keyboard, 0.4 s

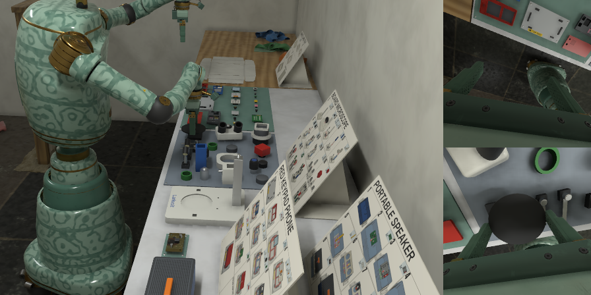R -84 765 1723, 1 100 0, -4 0 -100, 93. L -160 533 2192, 0 100 0, 10 0 -100, 110. Base. Camera 826, 1 44 90, 100 -3 0

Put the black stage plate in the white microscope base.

R> d8 r46 s103 x10
